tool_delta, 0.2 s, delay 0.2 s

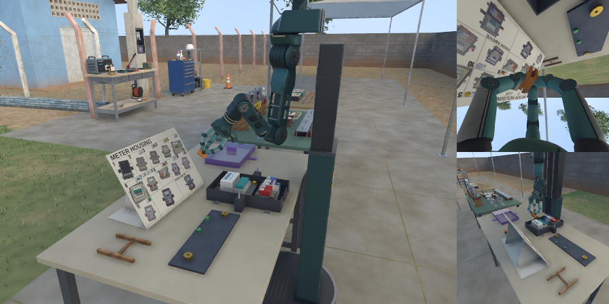R -96 425 1202, -59 68 -44, 22 -39 -89, 14, tips 0 -24 153, 9 5 148, -9 5 148. Base. Camera 646, 0 34 94, 100 0 0

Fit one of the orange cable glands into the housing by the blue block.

R562508514497528473487t500518492i491495494m509495494 B500500500
